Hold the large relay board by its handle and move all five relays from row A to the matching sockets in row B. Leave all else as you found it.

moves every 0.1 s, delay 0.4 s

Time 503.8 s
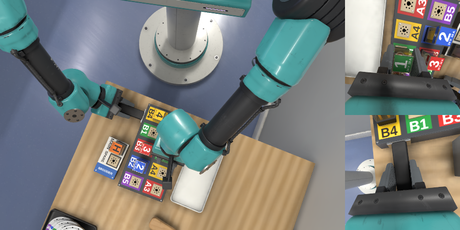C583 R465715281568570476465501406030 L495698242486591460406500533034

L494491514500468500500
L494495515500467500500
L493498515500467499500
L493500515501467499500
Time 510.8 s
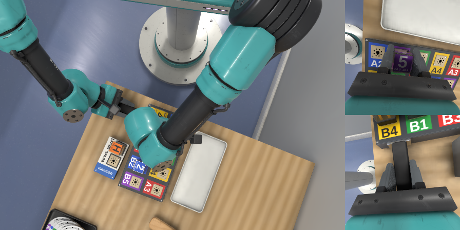C583 R465715281569568476465501406030 L504704256547587483465500406035

L496497502497500493500
L501497500502500505500
L503497499502500507500
L498496501498500496500
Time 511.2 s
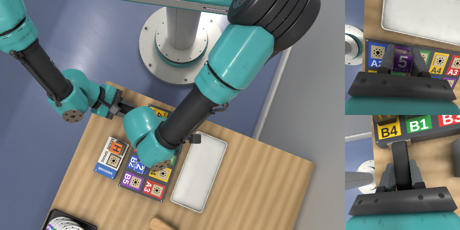C583 R465715281569568475465501406030 L504703256547587483465500406035

L496497501
L501498499502500505500
L503497499503500507500
L498496501498500495500
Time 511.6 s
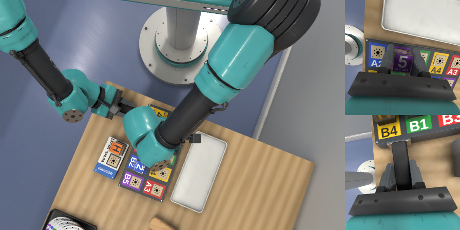C583 R465715281569568476465501406030 L504703256547587483465500406035

hold
L501497499502500505500
L503497499503500507500
L498496501498500495500
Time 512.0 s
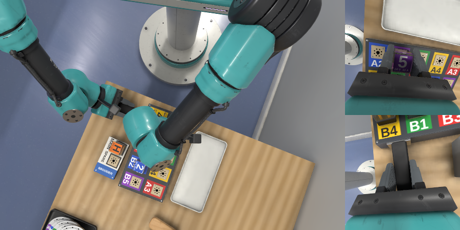C583 R465715281569568476465501406030 L504703256547587483465500406035

hold
L501498499501500505500
L503498499502500507500
L498496501498500495500
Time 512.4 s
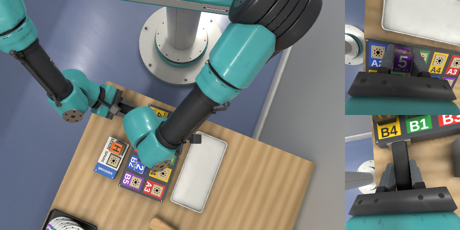C583 R465715281569568476465501406030 L504703256547587483465500406035

hold
L501498499502500505500
L503498499
L499497501498500495500
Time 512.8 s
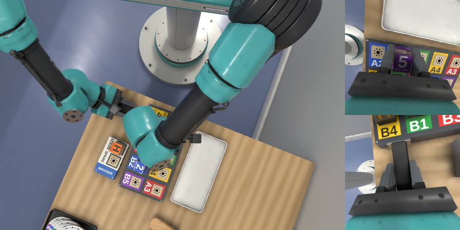C583 R465715281569568476465501406030 L504702256547587483465500406035

L496497502497500493500
L500498499501500505500
L502498499502500507500
L498497501498500495500
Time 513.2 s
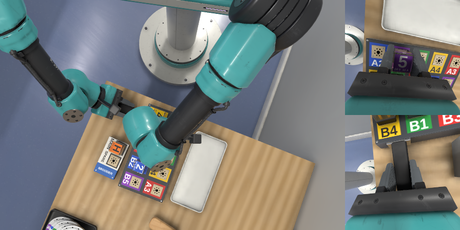C583 R465715281568569476465501406030 L504702256546587483465500406035

L497498502498500493500
L501499499502500505500
L503500499504500510500
L501499500501500503500
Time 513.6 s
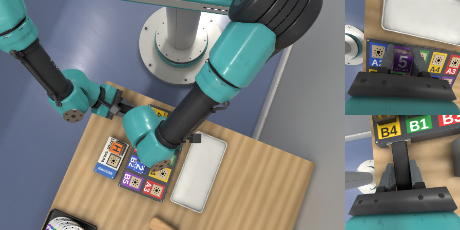C583 R465715281568569476465501406030 L504702256547587482465500406035

L499500500499500497500
L499500500
hold
hold
